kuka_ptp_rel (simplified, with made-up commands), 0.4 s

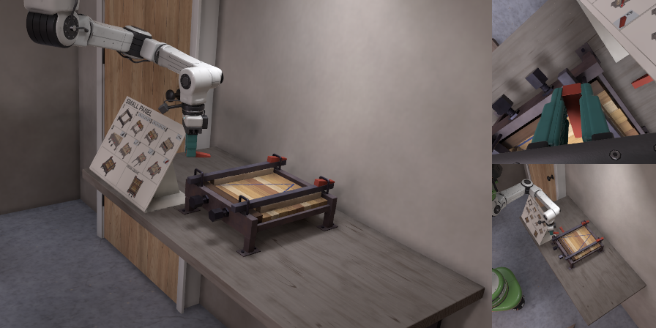R joints -30 78 102 109 -74 -83 -55, 680 -177 217, 0 0 -100, 45 89 0, 19. Torso joints 599. Base. Camera -315 -1608 842, 61 71 -35, 78 -62 8

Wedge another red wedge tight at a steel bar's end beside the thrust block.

PTP_REL {A1 -0.03, A2 0.06, A3 -0.03, A4 0.27, A5 0.03, A6 -0.07, A7 -0.23}
GRIP(0.0)
SET_base({forward -10.7, left -3.8, turn_left -0.04})
